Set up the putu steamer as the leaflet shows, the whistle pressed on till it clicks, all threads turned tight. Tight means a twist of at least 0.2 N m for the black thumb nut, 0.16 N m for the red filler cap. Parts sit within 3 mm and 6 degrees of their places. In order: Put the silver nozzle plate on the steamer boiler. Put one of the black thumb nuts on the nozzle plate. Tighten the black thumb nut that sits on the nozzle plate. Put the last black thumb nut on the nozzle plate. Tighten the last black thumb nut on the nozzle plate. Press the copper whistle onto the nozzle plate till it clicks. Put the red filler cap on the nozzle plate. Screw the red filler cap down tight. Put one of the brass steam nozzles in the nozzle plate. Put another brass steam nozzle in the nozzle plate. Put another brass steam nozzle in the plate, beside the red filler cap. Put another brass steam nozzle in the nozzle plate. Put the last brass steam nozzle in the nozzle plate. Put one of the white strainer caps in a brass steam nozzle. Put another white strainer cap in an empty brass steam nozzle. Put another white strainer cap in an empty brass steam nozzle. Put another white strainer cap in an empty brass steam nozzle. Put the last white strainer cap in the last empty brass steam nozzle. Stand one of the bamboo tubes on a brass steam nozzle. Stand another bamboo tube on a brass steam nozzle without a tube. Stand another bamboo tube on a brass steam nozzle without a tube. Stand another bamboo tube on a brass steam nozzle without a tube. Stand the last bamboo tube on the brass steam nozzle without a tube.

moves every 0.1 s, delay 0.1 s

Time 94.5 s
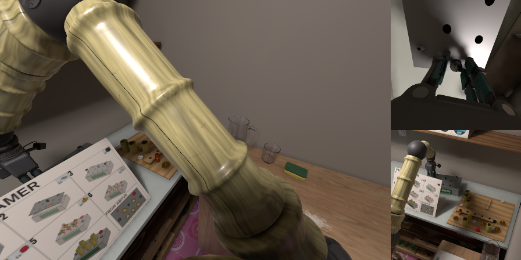C534 R360613331500600499589499455035e461492317

R500500499500491500500
R500500500500481500500
R500500500500467500500e507508524
R500500499499455500500
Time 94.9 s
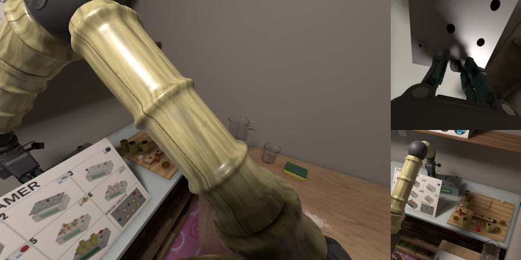C534 R360612331500600500597500475035e462494322

R500501500499450500500
R500500500500450501500e509515531
R500500498500450501500
R500500499500450500500e508518529
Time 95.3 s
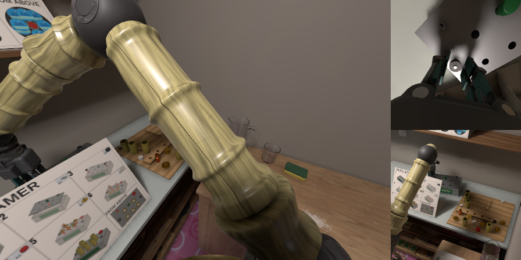C534 R360613331500600500587500549035e466500336

R500500500500450500500
R500500500499450500500
R501500499499450500500e506521525
R500500499500450500500
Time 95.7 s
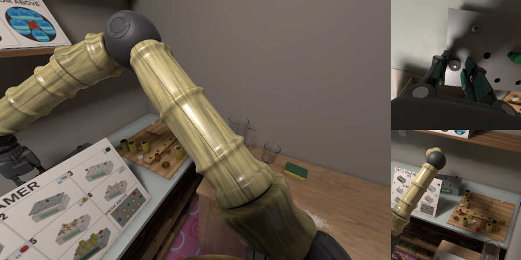C534 R360612331500600500538500593035e468506344

R500501500500450500500e504522522
R500500500500450501500
R500501500499450501500
R500500499499450500500e503521517
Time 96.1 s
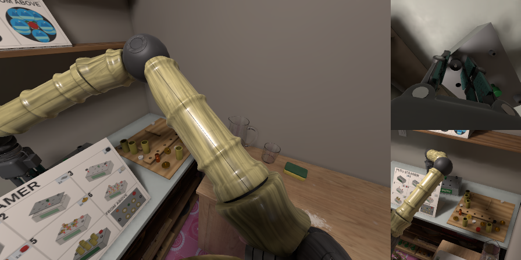C534 R360613331500600500454500589035e471517356

R500500499500450500500
R500500500500450500500e502520514
R500500499500450501500
R500501499500450501500e502519512
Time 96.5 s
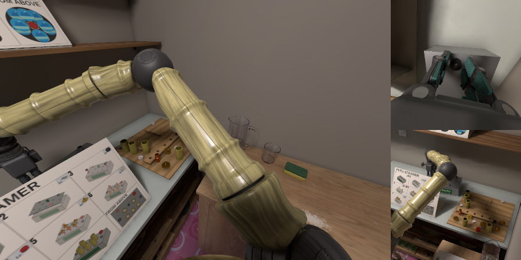C534 R361613331501600500409501541035e472524361

R500500500500450500500
R500500500499449500500e501519510
R500500500499450501500
R500501500500450501500e501517509
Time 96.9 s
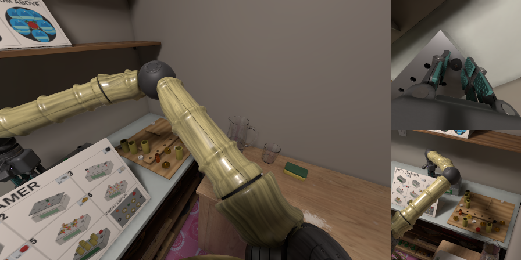C534 R360612331500600500410500457035e473534366

R500499499500450501500
R500500499500450500500e499516506
R500500500500450500500
R500501500500454500500e499515505
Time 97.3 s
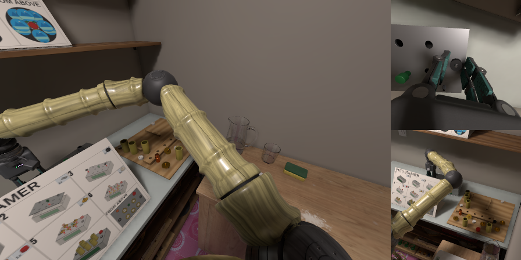C534 R360612331500600500457500410035e473539369

R500500500500467501500
R500501499500480500500
R500500500500491500500
hold
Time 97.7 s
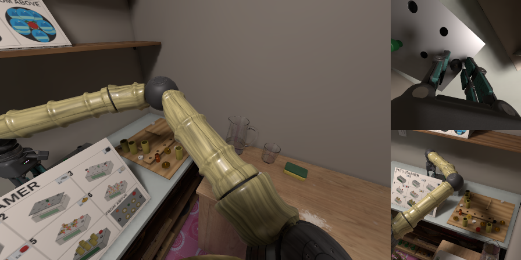C534 R360613331500600500507500400035e472543370

hold
R500500499500500500483
R500500499
hold
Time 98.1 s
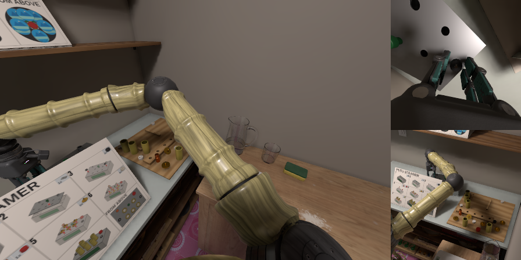C534 R360613331500600500509500400026e472543370

hold
R500500500500507500500
R500500500500526500494e500495498
R500500500500543499500
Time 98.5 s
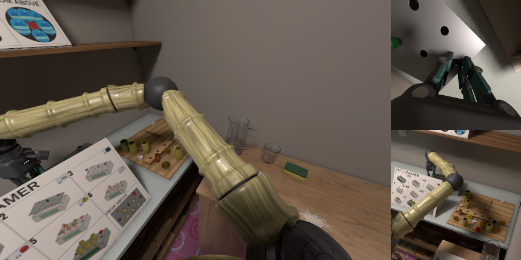C534 R360613331500600500500500400023e473542370

R500500500500550499500e500487495
R500500500501551499500
R500500500501551499500e499485493
R500500500501551499500
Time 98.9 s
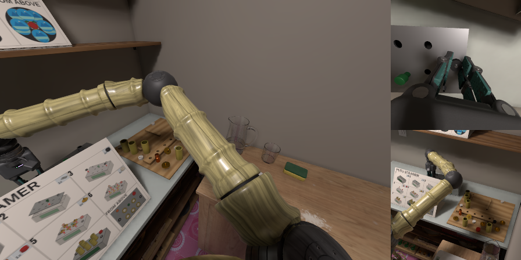C534 R360613331500600500431500428023e472536367

R500499500501551499500e499483491
R500499500501552499500
R500499500500552499500e497482489
R500499500500553499500
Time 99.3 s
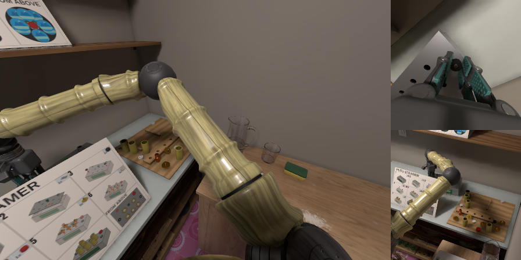C534 R360613331499600500401499488023e472530364

R500499500500554498500e497481487
R500499501500554498500
R500499501501554499500e496480484
R500499501501553499500
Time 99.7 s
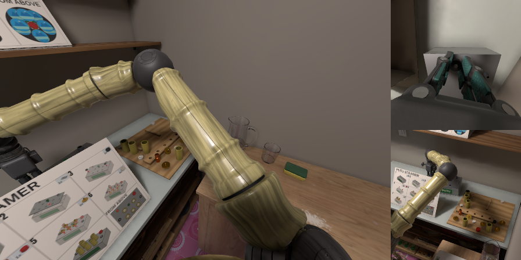C534 R360613331500600499430500572023e471520358

R500499501501553499500e496478481
R500499501501554499500
R500499501501554499500e495478478
R500499501501554499500
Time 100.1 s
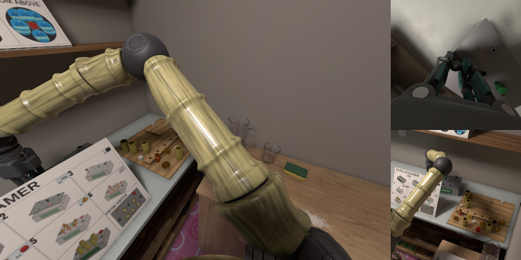C534 R360613330500600500504501600023e470511349

R500499501501554499500
R500499501501553499500e493479472
R500499501501554499500
R500499501501554499500e491480468
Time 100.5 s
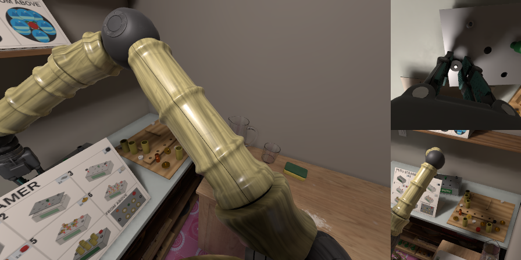C534 R360613330500600499576501565023e467501337

R500499501501554499500
R500499502501554499500e489483465
R500499502501553498500
R500499502501552498500e488487463
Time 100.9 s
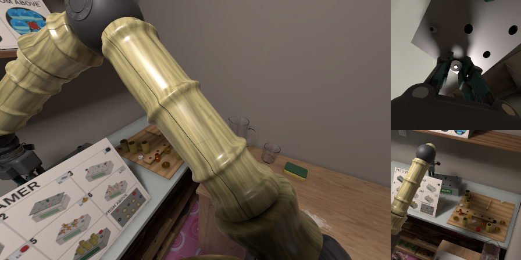C534 R360613330499600499599500488023e463494323

R500499502501536499500
hold
R500499502501502500500
hold
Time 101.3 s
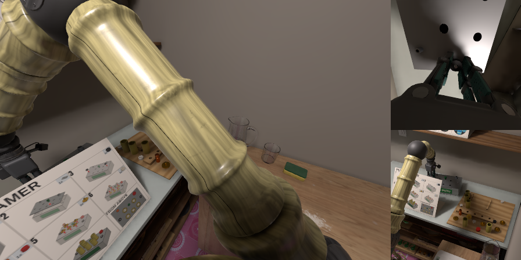C534 R360613330500600499586499449023e461492317

R500500500500500500500
hold
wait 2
R500500500500500500512
R500499501
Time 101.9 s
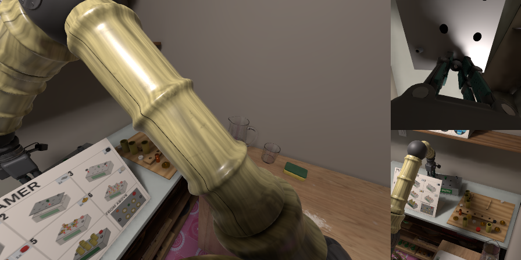C534 R360613330500600499586500448024e461492317

R500499501501499500500
R500499501
hold
R500500500500496500500
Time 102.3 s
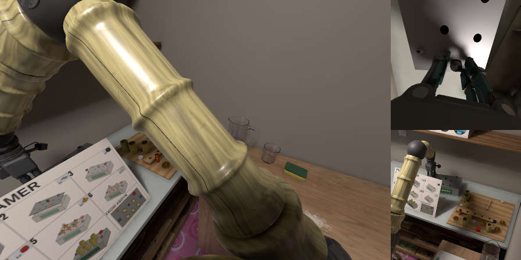C534 R360613331500600500586500449035e461492316

R500500500500489500500
R500500500500477500500
R500500499500464500500e507509525
R500500499500456500500
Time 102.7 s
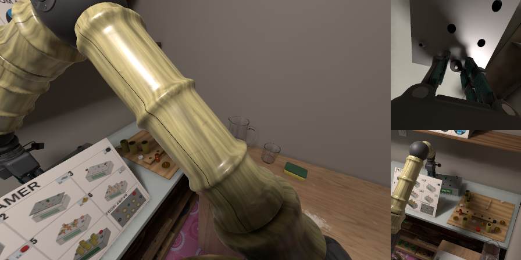C534 R360613331500600500596500473035e462493320

R500500500500454500500
R500500499500455500500e508515530
R500500499499455500500
R500500501499454500500
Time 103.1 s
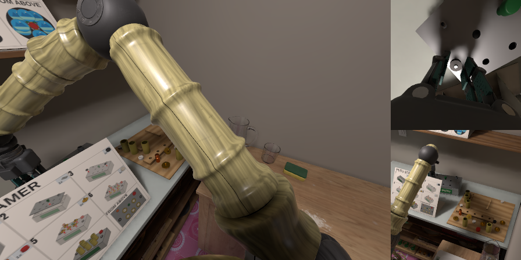C534 R360613331500600500591499541035e465499332

R500500500500454501500e507517525
R500500498500462501500
R501500500500474500500
R500500500500486500500
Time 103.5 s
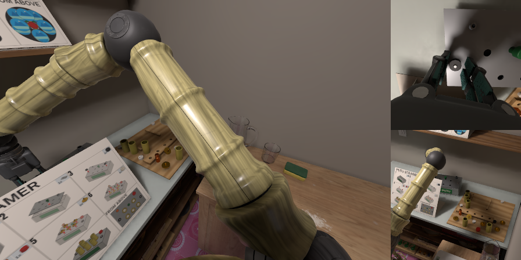C534 R360613331500600500547500588035e468506344

hold
hold
R500500500500500500465
hold
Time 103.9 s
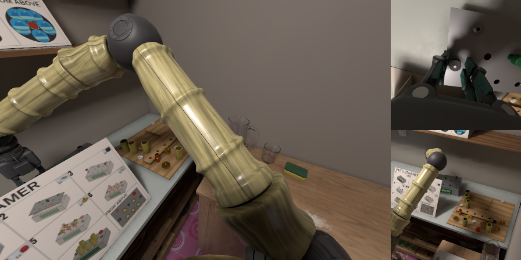C534 R360613331500600500543500590035e468506344

hold
hold
hold
R500500501500503500500
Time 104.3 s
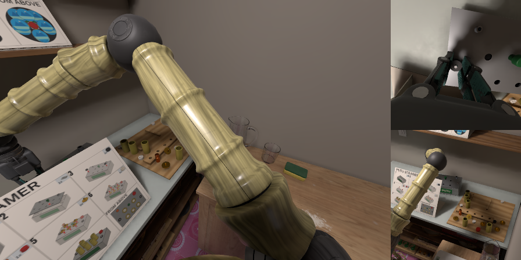C534 R360613330500600500543500590022e468507344

R500500501500506500500
R500500501500513500500e499496496
R500500501500520500500
R500500501500523500500
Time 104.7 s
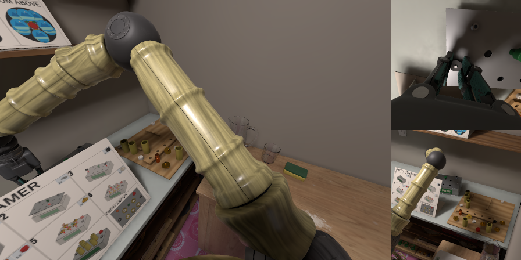C534 R360613330500600500555500584022e468506343

R500500501500522500500
R500500501500517499500e498495493
R500500501500512499500
R500500501501509500500
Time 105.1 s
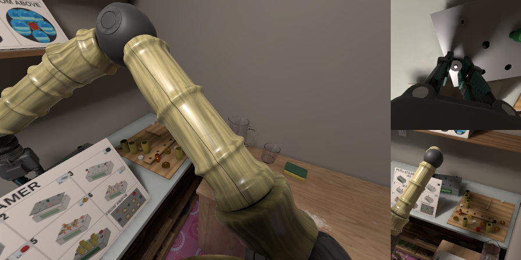C534 R360613330500600499576500565022e467503339

R500500500500500500500
hold
hold
hold
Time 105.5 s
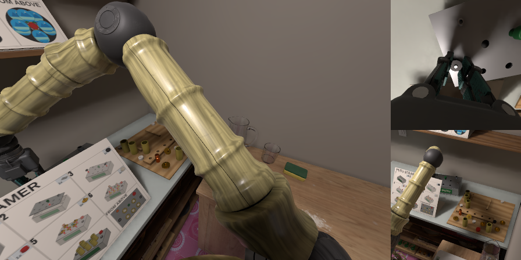C534 R360613330501600499576500565022e467503339

hold
R500500500500504500500
R500500500500508500500
R500500500500508500500
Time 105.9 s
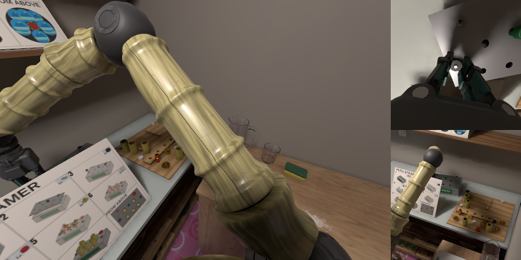C534 R360613330500600499579500562022e466502338

hold
hold
R500500500500502500513
hold
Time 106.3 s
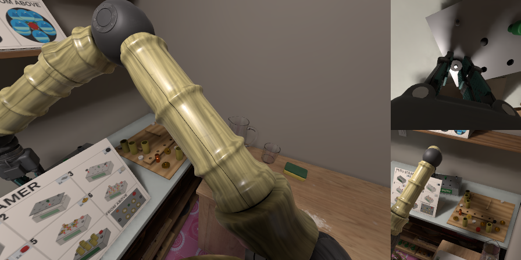C534 R360613330500600499580500560022e466502338

R500500500500501500500
hold
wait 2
R500491500
R501482501
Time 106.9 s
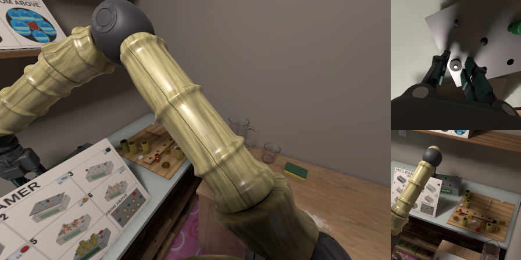C534 R360613330500600499581500559035e466502338

R506478508501502500500e512490502
R513480517502504500500e517489505
R522489530502506500500
R530497539502507500500
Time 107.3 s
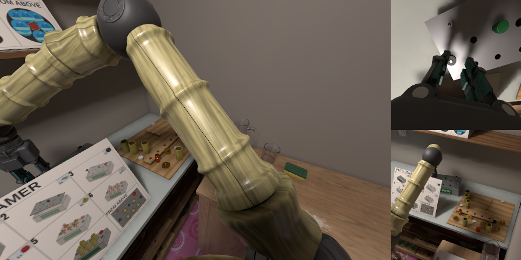C534 R363605334500600501583499556035e471498338

R533499544503508500500e527489512
R533500544504509500500e526490510
R532499543504510500500e524491508
R532499543504511500500e523492507
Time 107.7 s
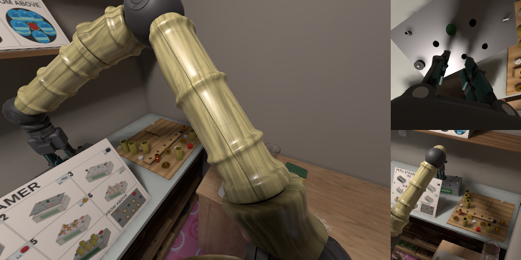C534 R379605355500600506590498544035e486492344

R532499543504511500500e521492505
R532500543504511500500e520492504
R532500543505511499500e518493504
R532500542505511499500e517494503
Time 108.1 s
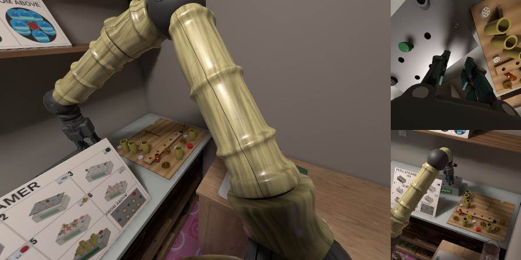C534 R391604372500599510595497530035e493489346

R533500542505511500500e517494503
R534501541505512500500e517494502
R536501540505512500500e516495502
R537502539505512500500e515495501
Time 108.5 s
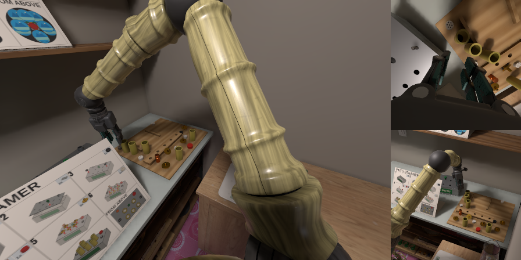C534 R408605393503598517599495510035e503487348

R539504537505511500500e514495501
R540506534505511499500e514496501
R541506533505512500500
R542506532505512500500
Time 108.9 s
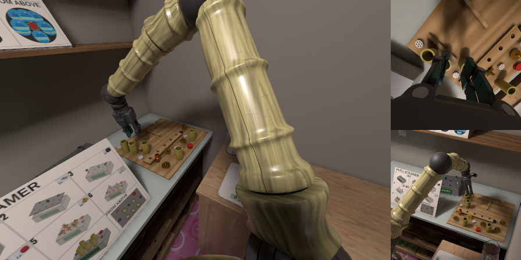C534 R423607407506597522600495495035e509485349

R543507531504511500500e512497502
R543508531504511500500e513499504
R544508532505511500500e512499503
R544507530504510499500e511500503
